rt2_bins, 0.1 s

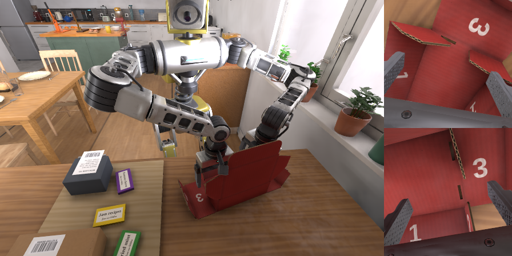R 418 -64 69, 5 1 -100, -4 -100 -1, 99. L 418 101 79, -9 -7 -99, 99 14 -10, 109. Base. Camera 738 -285 564, -74 32 -59, 39 92 1

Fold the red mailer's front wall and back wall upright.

0 120 133 133 129 118 135 86 128 128 128 128 128 128 0 128 128 128
